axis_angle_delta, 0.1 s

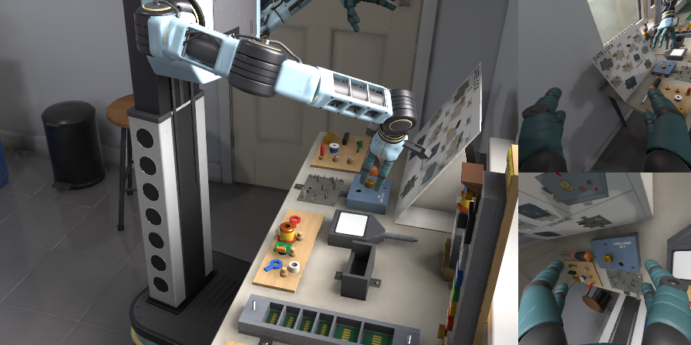R 506 -7 136, -24 50 -83, -10 -87 -49, 110, tips 19 -63 131, 19 63 132, -19 63 131, -19 -63 132. L 286 499 323, 84 -40 -36, -52 -78 -35, 112, tips 19 66 131, 19 -66 131, -19 -66 131, -19 66 131. Base. Camera 854 -1223 834, -42 75 -51, 88 48 0

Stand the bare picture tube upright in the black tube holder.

right position: 0.8 -4.1 -1.4; rotation: -0.84 -0.22 0.50 12.5; gripper: 11.0; thumb: 0.0 0.0 0.0; index: 0.0 0.1 0.0; middle: 0.0 0.1 0.0; ring: 0.0 -0.1 0.0
left position: 0.0 0.0 0.0; rotation: 0.58 -0.79 -0.21 0.1
base: 0.0 0.0 0.0
